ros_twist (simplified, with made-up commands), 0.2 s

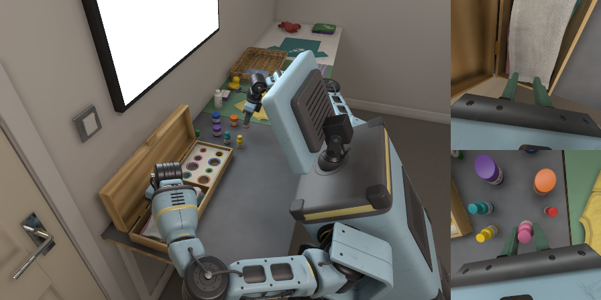R 546 -445 85, 21 1 -98, 1 -100 -1, 29. L 625 208 116, 25 0 -97, -97 -1 -25, 31. Base. Camera 205 697 899, 28 -71 -64, -93 -36 -2

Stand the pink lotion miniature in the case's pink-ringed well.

right_twist: {linear: {x: 0.036, y: 0.068, z: 0.118}, angular: {x: 0.00, y: 0.00, z: 0.00}}
right_gripper: {position: 0.025}
left_twist: {linear: {x: 0.000, y: 0.000, z: 0.000}, angular: {x: 0.00, y: 0.00, z: 0.00}}
left_gripper: {position: 0.031}
cmd_vel: {linear: {x: 0.000, y: 0.000}, angular: {z: 0.00}}
